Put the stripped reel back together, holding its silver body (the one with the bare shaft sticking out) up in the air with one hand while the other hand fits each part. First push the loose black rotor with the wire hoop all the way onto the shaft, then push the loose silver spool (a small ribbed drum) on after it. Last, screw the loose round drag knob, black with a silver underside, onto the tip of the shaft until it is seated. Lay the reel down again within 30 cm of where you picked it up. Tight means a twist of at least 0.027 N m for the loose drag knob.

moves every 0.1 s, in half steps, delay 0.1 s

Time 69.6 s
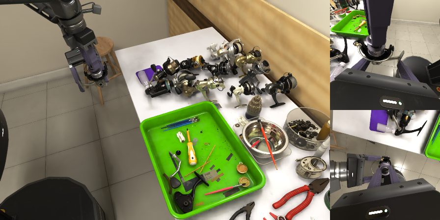C546 R432619423503599510566506425026e388532344 L426640422534563430406515468087e353535442

R498500497505610511500
R498498497504608509500
R498498497502608511500
R498500497503608512500
R498500497503610512500
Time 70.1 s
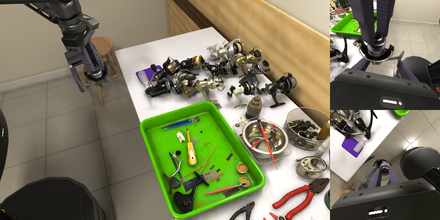C546 R432619423503599511457511410026e381532348 L426641422534563430406515468087e353535442

R498498497503610512500
R498498497502608511500e474512519
R498500497502604511500
R499498498503584508500
R499498498502558506500
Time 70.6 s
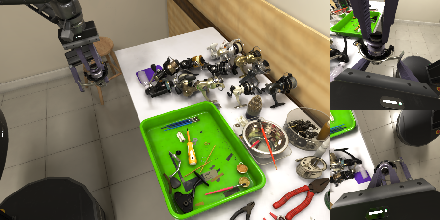C546 R432619423503599510401505485026e375534352 L426640422534563430406515468087e353535442

R498498497502530503500
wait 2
R499498498
R499500498500500500510
R499500498500500500508
hold
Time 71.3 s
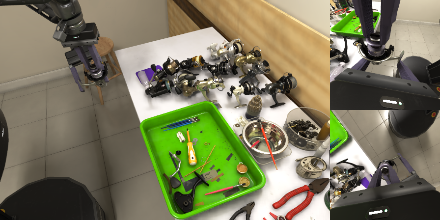C546 R432619423503599511400503498026e375534352 L426641422534563430406515468087e353535442

hold
hold
hold
hold
hold
R498498497499474498500
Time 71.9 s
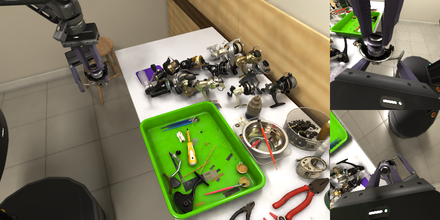C546 R432619423503599511400503498034e375534353 L426641422534563430406515468087e353535442

R498496497498446494500
R501496497499420491500
R501498497498400489500
R499498498497394488500
R499498498497392488500
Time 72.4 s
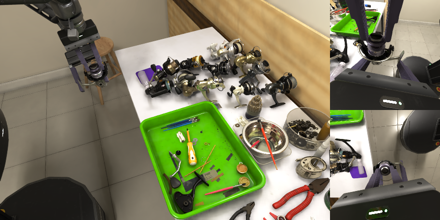C546 R432619423503599511418508443034e378533350 L426640421534563430406515468087e353535442

R498498497497390488500
R499498498498392489500e518498491
R499498498498392489500
R499498498497390488500
R499498496497392488500
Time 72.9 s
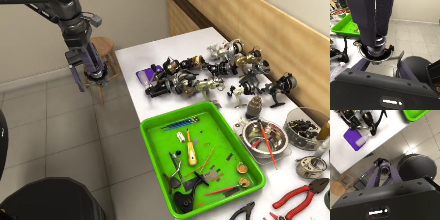C546 R432619423503599511509511401034e384532346 L426640422534563430406515468087e353535442

R498498497497392488500
R498498497497390488500
R499498498495392489500
R499498498495392489500
R498498497497392488500
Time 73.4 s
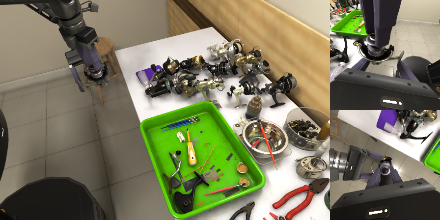C546 R432619423503599511591502458034e390532343 L426640421534563430406515468087e353535442

R498498497498390489500
R498498497498390489500
R499498498497392488500
R499498498497392488500e514506496
R498500497497392488500
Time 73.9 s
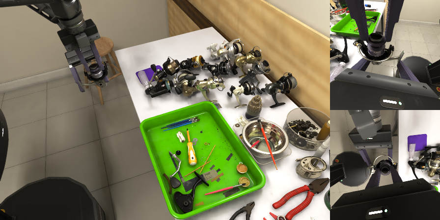C546 R431618423503599510575491566034e397533339 L426640422534563430406515468087e353534442

R498500497497392488500
R499498496498392489500
R498498497498396489500
R499498498499416491500
R499498498498442494500
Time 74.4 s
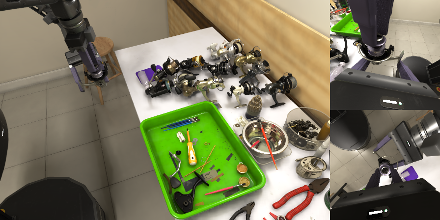C546 R431619423503599510483490598034e402535337 L427640421534563430406515468087e353534442

R501498497499470496500
hold
hold
R498498497500502500497
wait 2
R499498498
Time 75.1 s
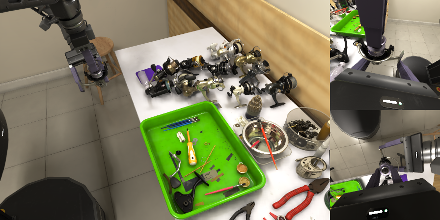C546 R431619422503599510464492593034e402535336 L426640422534563430406515468087e353534442

hold
R499498498500500500497
hold
R498498497500500500497
hold
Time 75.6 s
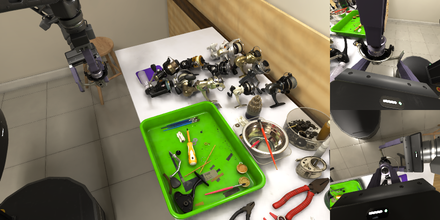C546 R432619423503599510464492593028e402535337 L426640422534563430406515468087e353534442

hold
hold
hold
R499500498502526503500
R499500498502554506500
R498500497503580508500
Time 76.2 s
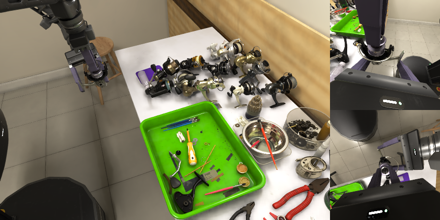C546 R432619423503599511477490597027e402535337 L426641422534563430406515468087e353534442

R498500497504600509500
R498498497503608512500
R499498498503608512500
R499500498503608512500
R499500498503608512500e475496517
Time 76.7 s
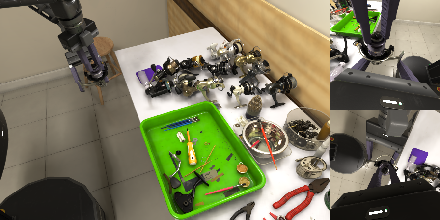C546 R432619423503599511568490573027e397533339 L426641422534563430406515468087e353534442

R499500498503608512500
R499498498502608511500
R498500497502610511500
R498500497505610511500
R498500497505608511500
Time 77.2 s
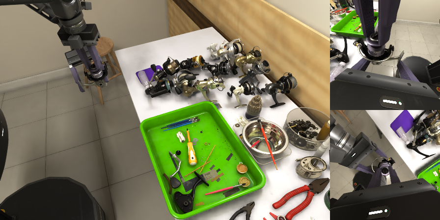C546 R432619423503599511597499477027e391532342 L426641422534563430406515468087e353535442

R499498498503608512500
R499498498503608512500
R499500498503608512500
R498500497503610512500
R498500497502610511500
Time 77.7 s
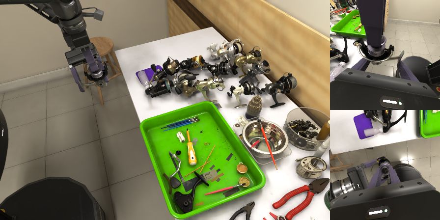C546 R432619423503599511529510405027e386531345 L426641422534563430406515468087e353535442

R498500497502608511500
R498500497503608512500
R498500497505608511500e476508518
R498498497504610509500
R498498497502610511500
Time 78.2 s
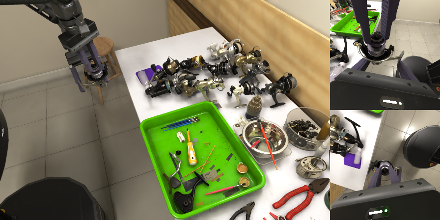C546 R432619423503599511431510428027e380532349 L426641421534563430406515468087e353535442

R499500498503604512500
R499500498504582509500
R498500497502556506500
R498498497499530503500
R499498498500510500500
